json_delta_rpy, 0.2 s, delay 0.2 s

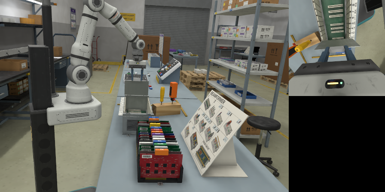R 451 34 250, 0 0 -100, -91 42 0, 49. Base. Camera -250 -1379 549, 46 85 -26, 88 -46 5

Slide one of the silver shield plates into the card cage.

{"arm": {"position": {"x": 1.3, "y": 0.0, "z": -10.3}, "rotation": {"roll": -0.2, "pitch": 0.2, "yaw": 0.0}, "grip": 0.36}}
